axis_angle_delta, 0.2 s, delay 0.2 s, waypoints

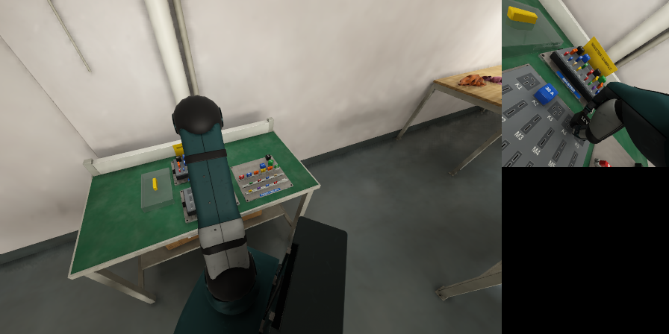R 386 -399 891, -8 -9 -99, 74 -68 0, 13, tips 15 26 124, 15 64 125, 7 45 64. Base. Head -68 46. Camera -30 98 1618, 26 -64 -72, -93 -38 0

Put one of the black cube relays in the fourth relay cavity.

position: 0.2 0.3 -0.3; rotation: -0.68 -0.67 0.30 2.1; gripper: 0.0; thumb: 0.1 1.0 -0.2; index: 0.2 -1.0 -0.2; middle: 0.0 0.0 0.0
base: 0.0 0.0 0.0
head: 0.1 0.0
